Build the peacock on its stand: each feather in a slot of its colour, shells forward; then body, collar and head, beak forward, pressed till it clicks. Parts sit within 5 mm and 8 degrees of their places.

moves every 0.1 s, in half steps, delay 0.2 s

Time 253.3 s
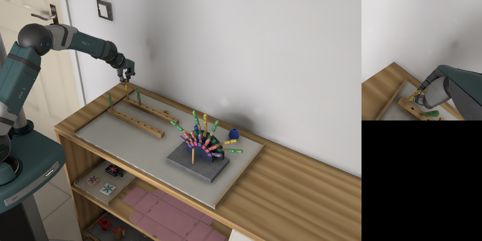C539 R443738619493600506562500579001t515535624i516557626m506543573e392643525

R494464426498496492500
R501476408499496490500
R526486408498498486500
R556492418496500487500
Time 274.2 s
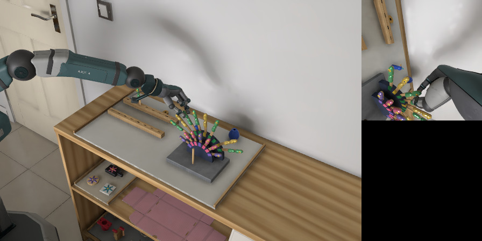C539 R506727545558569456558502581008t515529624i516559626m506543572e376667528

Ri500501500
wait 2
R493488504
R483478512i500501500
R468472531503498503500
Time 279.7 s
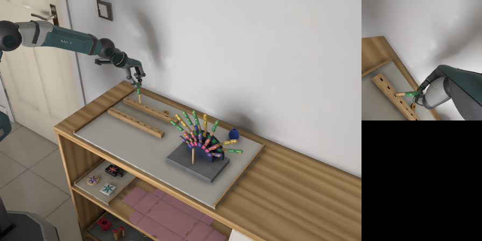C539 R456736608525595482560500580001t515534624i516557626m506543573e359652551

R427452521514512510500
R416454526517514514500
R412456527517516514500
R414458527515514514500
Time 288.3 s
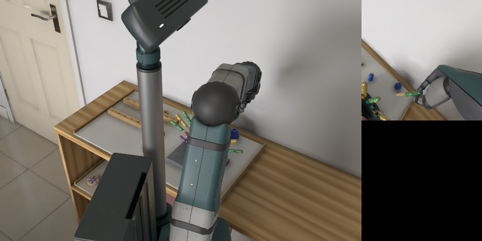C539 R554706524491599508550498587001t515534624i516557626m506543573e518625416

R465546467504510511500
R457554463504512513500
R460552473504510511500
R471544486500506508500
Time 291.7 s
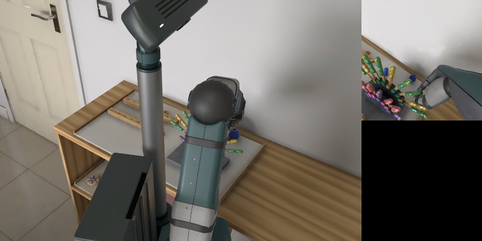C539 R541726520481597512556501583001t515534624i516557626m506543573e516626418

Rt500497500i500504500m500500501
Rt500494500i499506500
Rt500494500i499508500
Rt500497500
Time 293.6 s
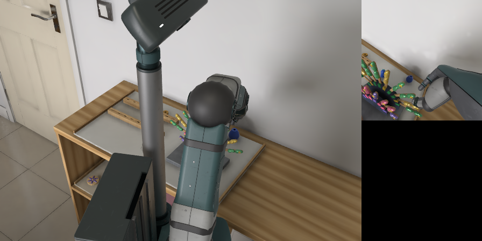C539 R544720518481597512558501581011t515528624i516565626m506544574e516624414

Rt500499500i500502500
Rt500490502i500512502m499501511
Rt500476502i501525502m498513533
Rt500467500i504533500m497541548
Rt500468497i508529497m500560539
Ri506518496m502545519
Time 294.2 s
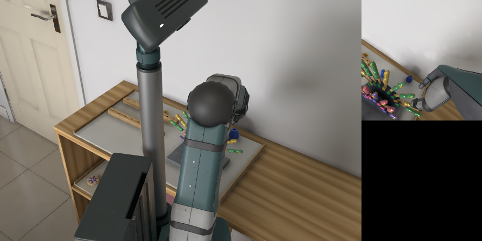C539 R544720518481597512558501582026t515520626i516577628m506544587e516624414

Ri505508498m503527502
Rm502511499
Rm500507500
hold
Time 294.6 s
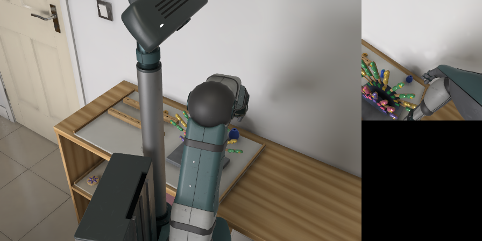C539 R544720518481597512558501582096t515489623i523605624m506599626e516624414

hold
R492492515t500503501i500497501m500497500
R485486532501498502500t500508501i500495501m500495500
R476478551499496503500
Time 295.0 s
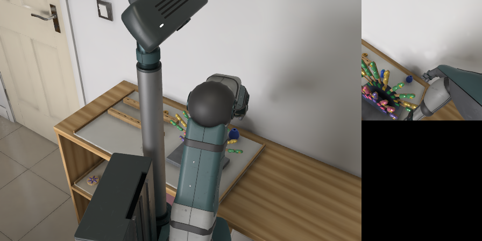C539 R544720518481597512558501582096t515488623i524606624m506606625e516624414

R469474562499494503500t500507501i500490500m500490500
R465470568499492503500t500505500i500495500m500495500
R466470567499494503500t500511500i500491500m500491500
R467470569499494503500t500504500i500499500m500499500
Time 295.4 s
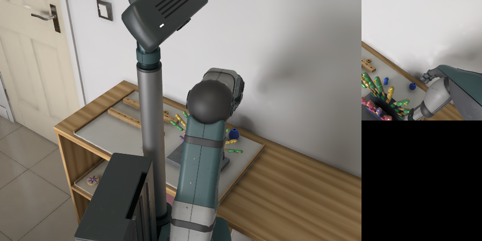C539 R538715529479597511555503583086t515496624i524597626m506598625e516626419

R467474569501496502500t501514501i500493501m500492500
R466500565501496502500t500505500i500496500m500491500
R470528558501496502500t500503500i500491500m500490500
R479548540499498503500t500500499i500498499m500495500
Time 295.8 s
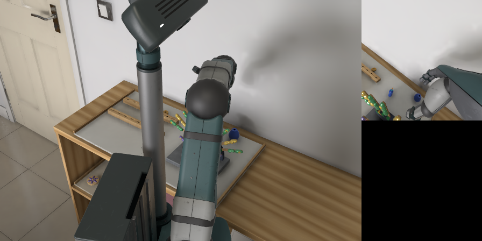C539 R532710543477597509552505586070t515507625i524591626m506592625e515631428

R489550520t500501500i500497500m500498500
R495532506t500507500i500497500m500496499
R498512501t501519498i499490500m500490498
Rt500504500i500498500m500498500
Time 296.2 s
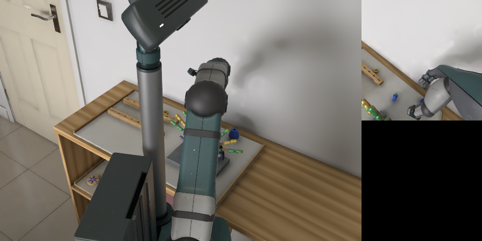C539 R528719550475597507550506586061t515509625i524586625m506584625e515638437

Rt500495500i500501500m500503501
hold
B500500496
B500500485
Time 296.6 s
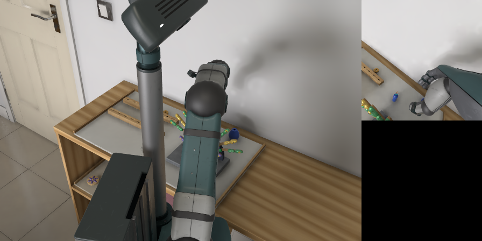C539 R528719550475597508550506586053t515514625i524582626m506582625e515638437

B500500469
R504500499 B500500452
B500500439
B500500431
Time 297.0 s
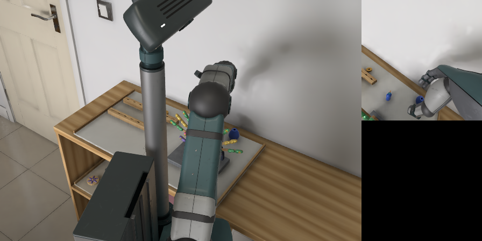C539 R537719548476597509555506583058t515510625i524583626m506583626e517638436

R501498497 B500500427
B500500427
B500500432
R500500500 B500500440
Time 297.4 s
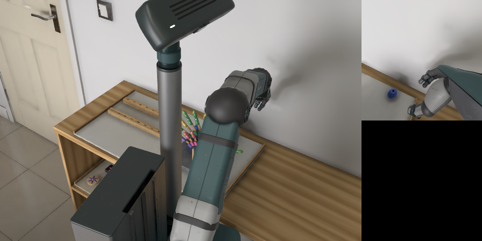C539 R569719535478597514570506571058t515510625i524583626m506583626e526638430

B500500452
R498500501 B500500467
B500500485
R497500503 B494500497
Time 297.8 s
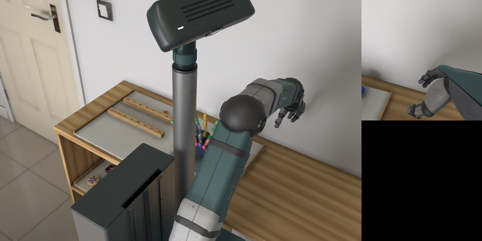C539 R593719520480597517581506558058t515510625i524583626m506583626e534638423

B482500501
B467500501
B454500500
B444500500
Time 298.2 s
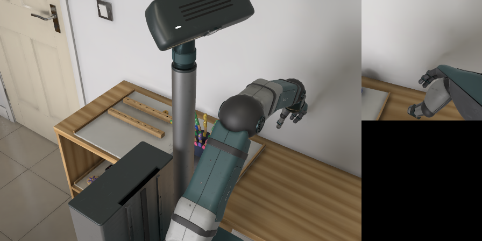C539 R591719522480596518582506557058t515510625i524583626m506583626e533638424

B438500500
B437500500
B441500500
B449500499
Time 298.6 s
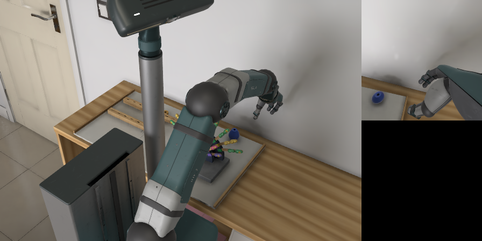C539 R572719535481597517582506557058t515510625i524583626m506583626e515638436

B460500499
B475500500
B489500500
hold
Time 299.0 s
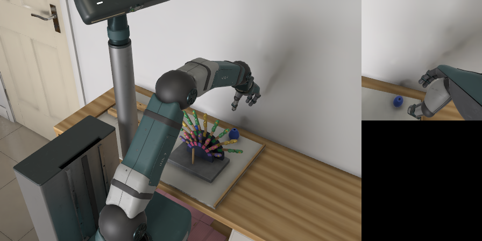C539 R556719547481597517582506557058t515510625i524583626m506583626e498638449

hold
hold
hold
hold
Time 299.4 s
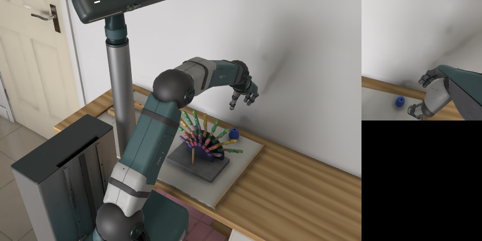C539 R555719547481597517582506557058t515510625i524583626m506583626e496638450

R500504500
R498520507
R498544513
R498570521500498500500
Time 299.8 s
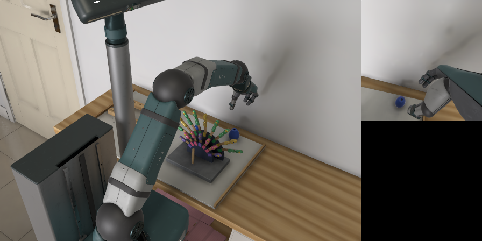C539 R555720548481597517582506557058t515510625i524583626m506583626e496639450

R497590524
R496598528500498500500
R496594528500498500500
R497578524
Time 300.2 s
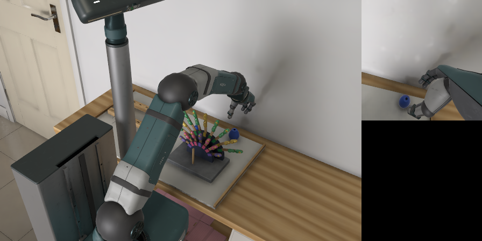C539 R555735552480596517581507558058t515510625i524583626m506583626e499644456

R497560516500500500500
R499532509
R499512503500500500500
hold
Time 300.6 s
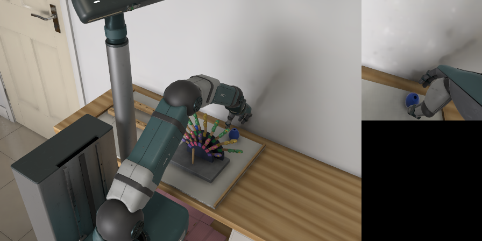C539 R554750556479596516580507559058t515510625i524583626m506583626e502654463

hold
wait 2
R502518499
R503536497
R503548497
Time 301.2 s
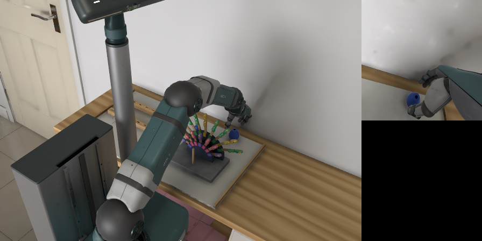C539 R554750557479596517580507559058t515510625i524583626m506583626e502655463

R501546497
R500538500
R500528500
R500514500
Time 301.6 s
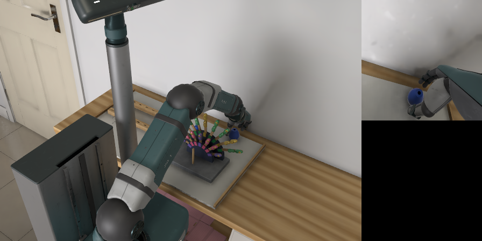C539 R554759556479596516580507559058t515510625i524583626m506583626e504659465

hold
hold
Rt500505500i500495500m500495500
R500500500
Rt500505500m500495500
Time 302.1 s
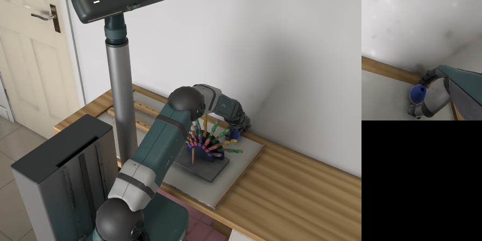C539 R554763556479596517580507559058t515510625i524583626m506583626e504661466

Rt500504500i500495500m500494500
Rt500504500i500495500m500494500
Rt500504500i500495500m500494500
Rt500504500i500494500m500494500
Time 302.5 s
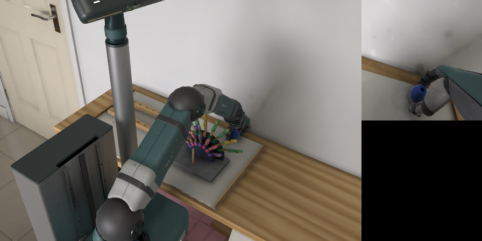C539 R554763556479596517580507559048t515515625i524578626m506578626e504662467

Rt500504500i500494500m500494500
Rt500499500i500494500m500500499
Rt500504499i500499499m500498499
Rt500507499i500499499m500498499
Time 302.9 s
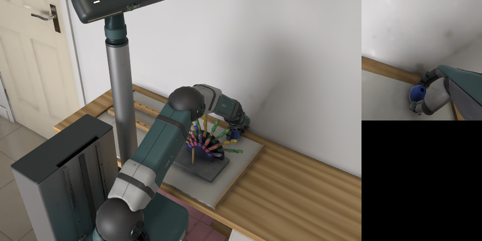C539 R554763556479596517580507559039t515517625i524572626m506571626e504662467

Rt500507499i500500499
R499498498i500498500
R499494498m500497499
R500490500
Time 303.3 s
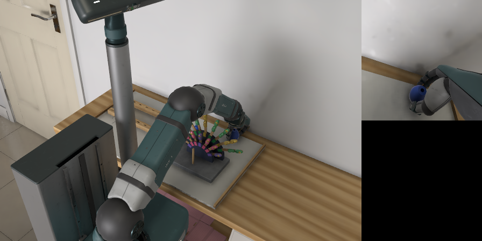C539 R554763556479596517580507559039t515518624i524572625m506572625e504662467

R500486500
R500482500
R500474500
R500472500
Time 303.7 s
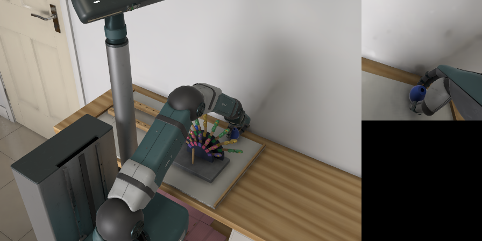C539 R554761556479596517580507559038t515518624i524571626m506571625e504661466

R500472500
R499482498
R500490500
hold
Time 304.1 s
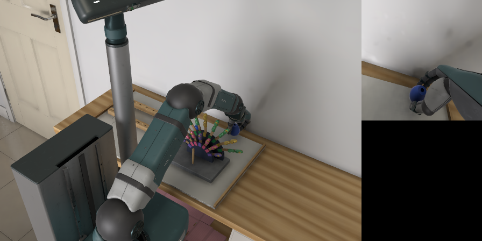C539 R555756556479596517580507559038t515518624i524571626m506571625e503658465

hold
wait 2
R510492484500502500500
R522484468500506500500
R535474449500510500500t501505499
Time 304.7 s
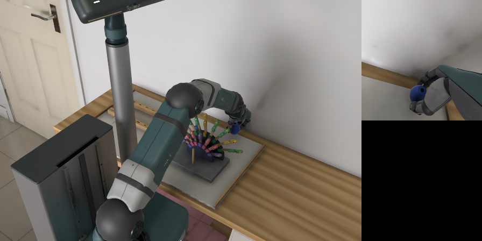C539 R555755556479596517580507559038t515518624i524571626m506571625e503657464

R542470441500512500500
R547466435500512500500
R548466433500512500500
R548466433500512500500
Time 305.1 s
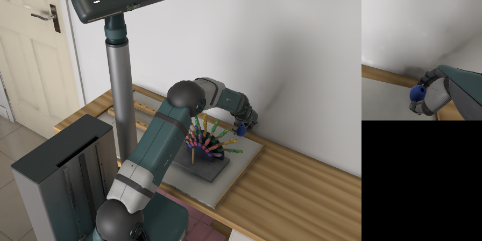C539 R561750548480596518584507554038t516518624i524571626m506571625e504652459

R547468435500512500500
R542472445498510501500
R532478456498508501500
R518488476
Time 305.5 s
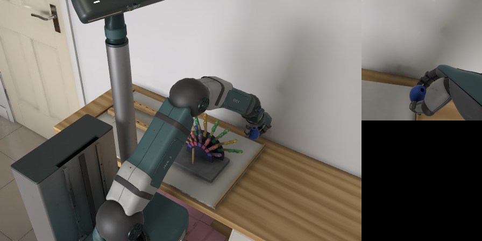C539 R570743534482596520588506546038t516518624i524571626m506571625e506645451

hold
R501500497
hold
hold
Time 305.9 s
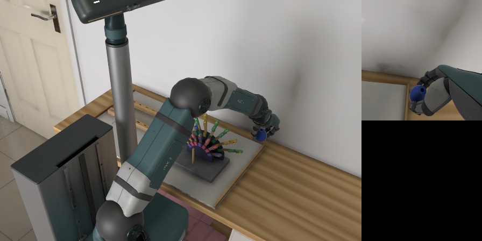C539 R574740529483596520590507543038t516518624i524571626m506571625e506643448

hold
B498500500
B490500501
B479500502
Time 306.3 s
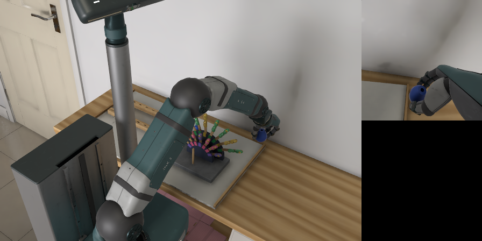C539 R574741529483597520590507543038t516518624i524571626m506571625e506643448

B467500504
B457500505
B448500506
B441500506
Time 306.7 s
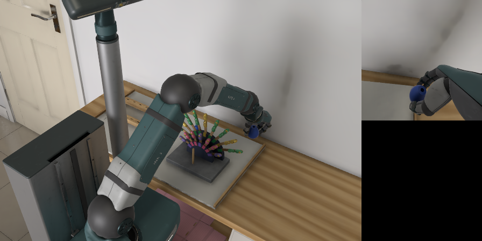C539 R566741535483597520590507544038t516518624i524571626m506571625e500643453

B435500507
B431499507
B429499508
B429499507
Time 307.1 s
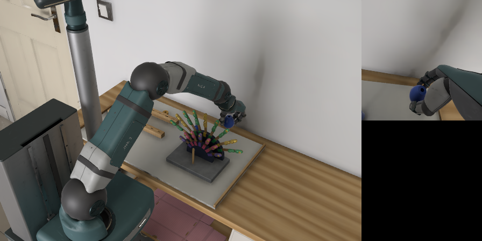C539 R544741551482597519589507545038t516518624i524571626m506571625e480643467

B431500505
B436500505
B442500506
B449500507
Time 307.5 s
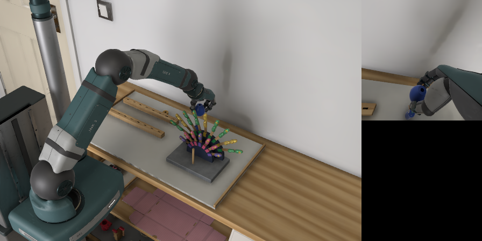C539 R517741570482597519588507547038t516518624i524571626m506571625e456643485

B458500505
B468500504
B479500502
B490500501
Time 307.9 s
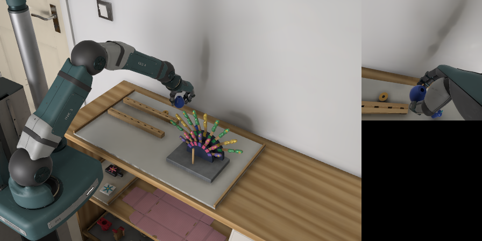C539 R499741583482597519587507548038t516518624i524571626m506571625e437643497

B493500500
B487500499
B475500497
B464500496
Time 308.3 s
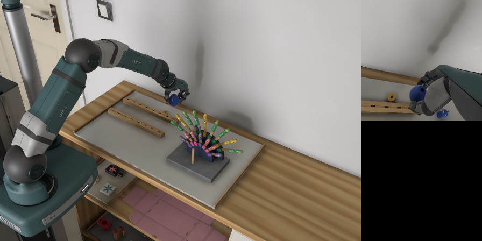C539 R495741585482596519587507549038t516518624i524571626m506571625e432643501

B453500495
B445500495
B438500495
B434500494
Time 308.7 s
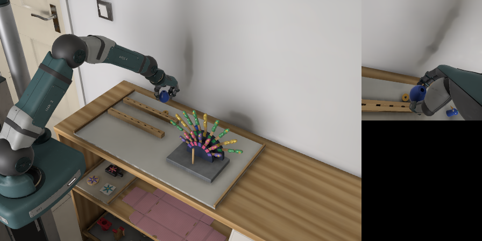C539 R482741593482596519588507548038t516518624i524571626m506571625e421643508

B431500493
B429500493
B429500494
B432500494
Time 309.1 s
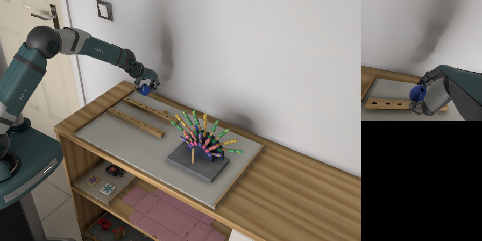C539 R461741606482597519588507546038t516518624i524571626m506571625e399643522

B437500494
B443501494
B451500495
B460500498
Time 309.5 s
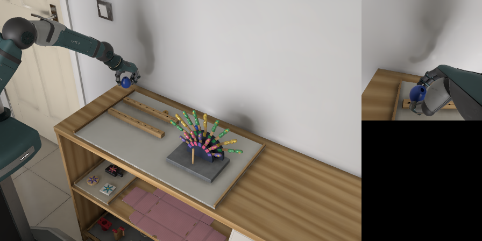C539 R441741620483597519589507545038t516518624i524571626m506571625e376643536

B471500499
B482500498
hold
hold
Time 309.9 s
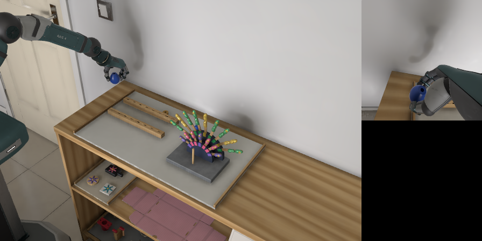C539 R429741628483597519589507544038t516518624i524571626m506571625e363643546

hold
hold
hold
hold
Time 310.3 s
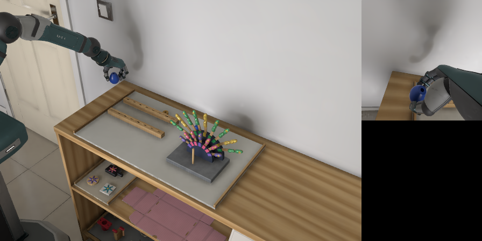C539 R429741628483597520590507544038t516518624i524571626m506571625e361643547

hold
R512498477500504500500
R527496454500508500500
R544494428500514500500
R552492411500516500500
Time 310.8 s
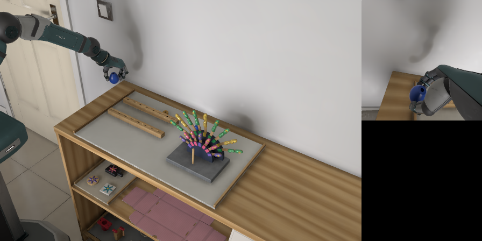C539 R429741627483597520590507543038t516518624i524571626m506571625e361643546

R557492401500518500500
R559492400500520500500
R561492399500520500500
R561492399499520498500t500505500i499497499m500496499
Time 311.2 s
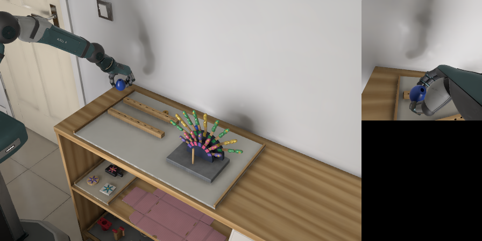C539 R439739610486597521594507533038t516518624i524571626m506571625e363640539

R560492397499518498500t500506500
R560494397497520499500
R560494397498520501500t500507499
R560492397500520500500
